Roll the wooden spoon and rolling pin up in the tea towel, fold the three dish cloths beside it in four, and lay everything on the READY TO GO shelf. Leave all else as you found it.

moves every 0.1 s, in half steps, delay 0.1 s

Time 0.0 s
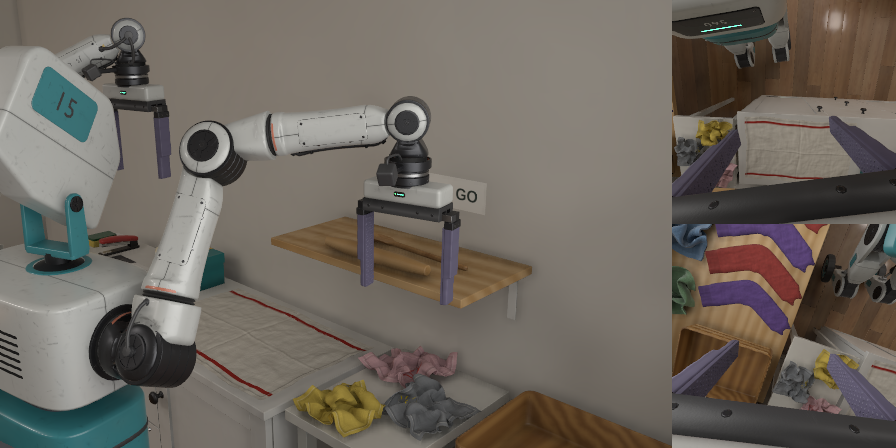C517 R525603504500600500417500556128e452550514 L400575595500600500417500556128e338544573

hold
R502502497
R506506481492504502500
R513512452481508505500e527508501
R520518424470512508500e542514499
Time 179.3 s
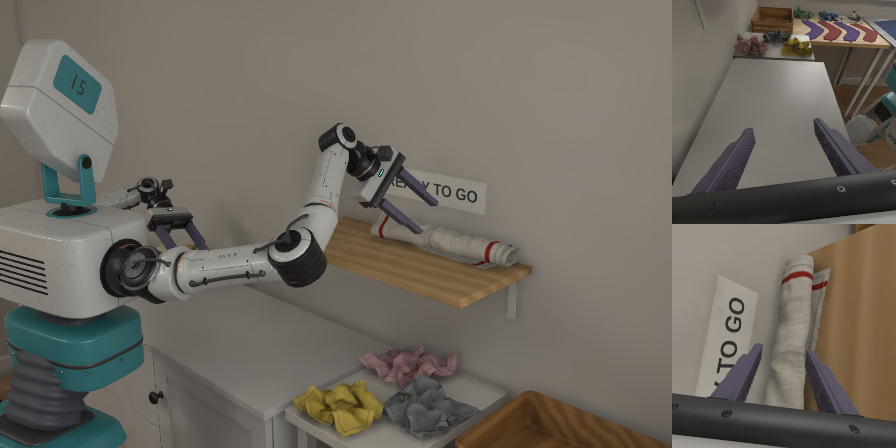C517 R547605615571566523450571450062e481600539 L402657699558555440437483424085e298632703

R482476495
R484480496
R488486498
R494492499
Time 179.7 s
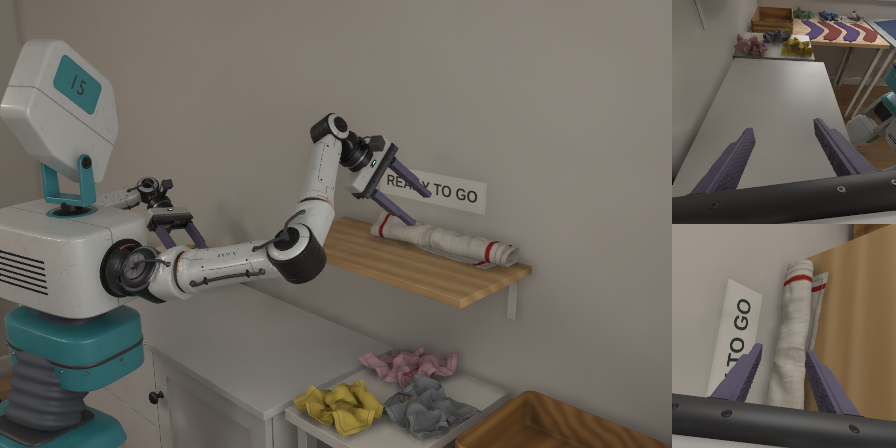C517 R543600614571566523450571450062e481599539 L402657699558555440437483424085e298632703

R500498500
hold
hold
B500500499
B500500489
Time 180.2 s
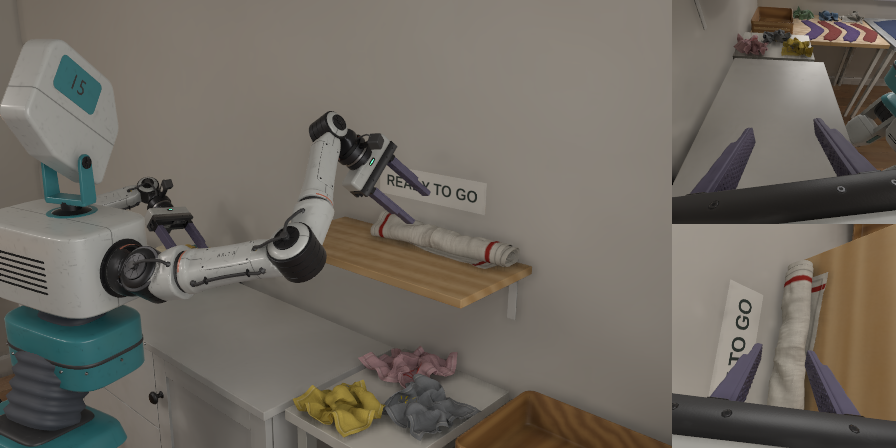C517 R543600614571566523450571450062e481598539 L402657699558556440437483424085e298632703

B499500472
R500500496 B498500456
R501500494 L502498497 B497500446
R500500496 L502500497 B497500444
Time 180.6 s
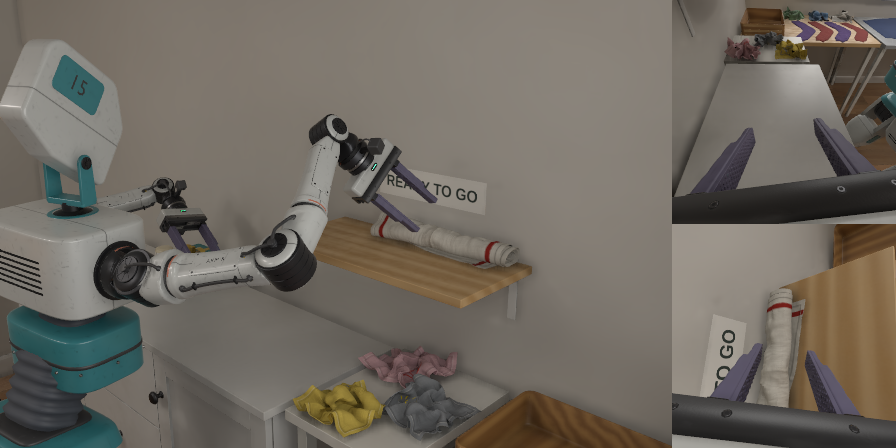C517 R544600595573566516445571455062e477598529 L412657693551555435430483431085e307632706

B498500451
B499500465
R500500504 L498500503 B499500484
R500500507
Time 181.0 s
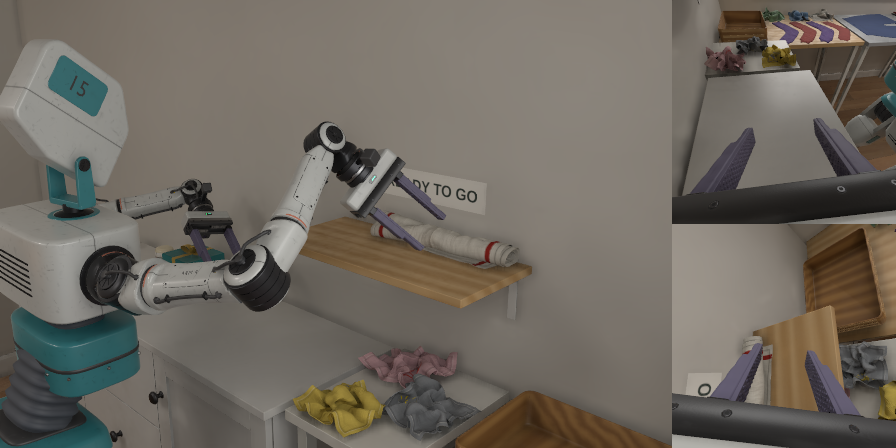C517 R544600568575566506440571463062e467599510 L426657683542556428421483441085e325632711

hold
hold
R501500498 L500500500
hold
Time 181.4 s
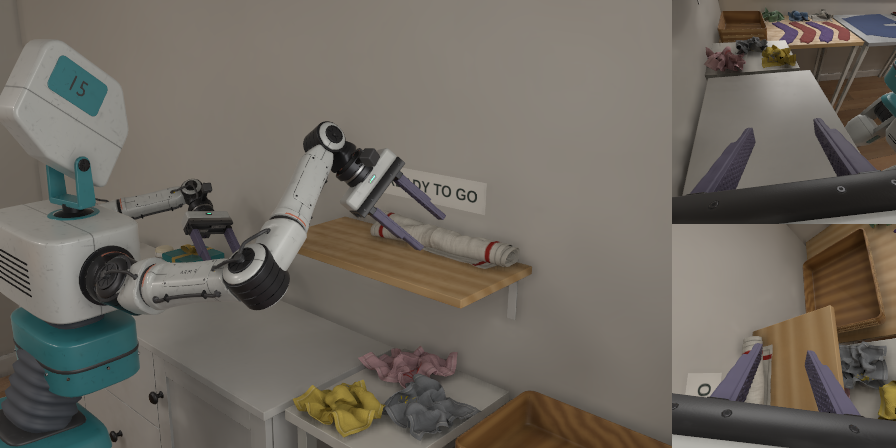C517 R544600570575566506440571463062e467598510 L425657684543556429422483440085e325632711

hold
hold
R487502499496496502472
R470502499493492505500
R452504500489488507500
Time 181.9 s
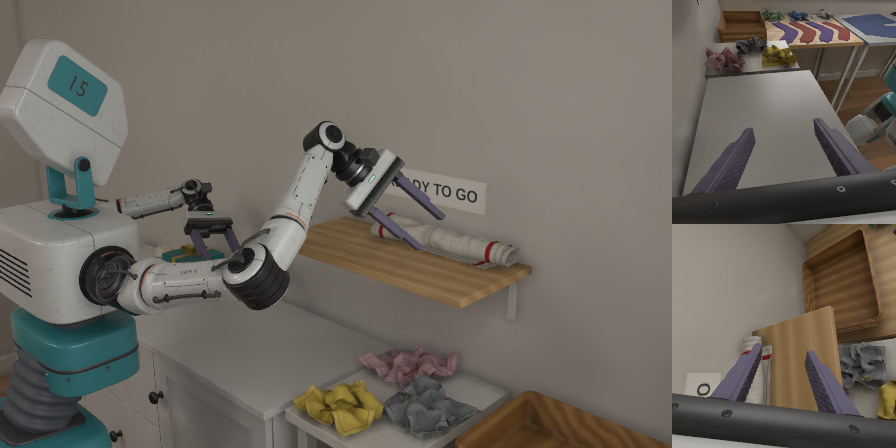C517 R542600569574567506440570461062e467598510 L425657684543556429422483440085e325632711

R440508500483486509500
R431512500480482511500
R425516499479478513500
R427520495478478515500
